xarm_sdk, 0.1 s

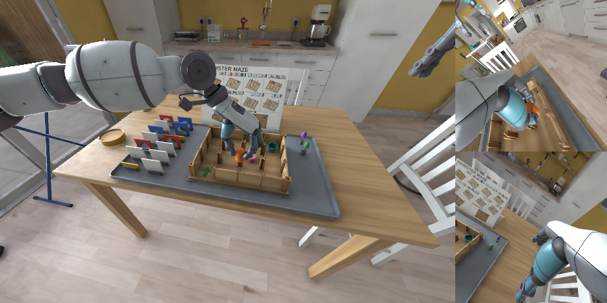R 693 -350 368, 0 0 -100, 100 0 0, 119, tips 21 -14 152, 30 130 154, 6 130 155. L 631 56 141, 0 -1 -100, 0 100 -1, 23, tips 22 -37 153, 30 -79 155, 6 -81 154. Base. Head 12 42. Camera 263 18 475, 73 15 -67, 21 -98 0
right.set_servo_cartesian([693.0, -350.3, 368.0, 179.9, -0.1, 90.0])
right.set_gripper_position(850)
right.move_thumb(21.3, -13.6, 151.9)
right.move_index(29.9, 129.6, 153.6)
right.move_middle(5.7, 130.3, 154.5)
left.set_servo_cartesian([630.6, 55.5, 140.6, -179.5, -0.2, -179.9])
left.set_gripper_position(166)
left.move_thumb(21.7, -36.5, 153.0)
left.move_index(30.1, -79.2, 154.6)
left.move_middle(5.7, -81.1, 154.0)
base.move(0.0, 0.0, 0.0)
head.move(12.0, 42.1)

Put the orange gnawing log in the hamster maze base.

right.set_servo_cartesian([693.0, -350.3, 367.3, 179.9, 0.0, 90.0])
left.set_servo_cartesian([637.8, 88.9, 134.6, -179.9, -0.4, -179.8])
left.set_gripper_position(61)
left.move_thumb(22.7, -47.4, 150.2)
left.move_index(30.0, -72.6, 152.3)
left.move_middle(6.1, -77.3, 152.5)
base.move(0.0, 0.1, 0.0)
